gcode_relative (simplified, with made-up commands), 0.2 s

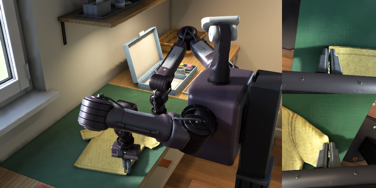R 344 -133 27, 0 0 -100, -90 -43 0, 2. L 371 126 23, -1 0 -100, 98 20 -1, 2. Base. Camera -205 1085 954, 41 -79 -46, -89 -45 -2

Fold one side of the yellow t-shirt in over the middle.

T1 G91 G1 X0.7 Y0.6 Z13.0 A0.0 B0.0 C0.0 S0.0
T2 G91 G1 X0.5 Y-1.0 Z10.3 A0.0 B0.0 C0.0 S0.0
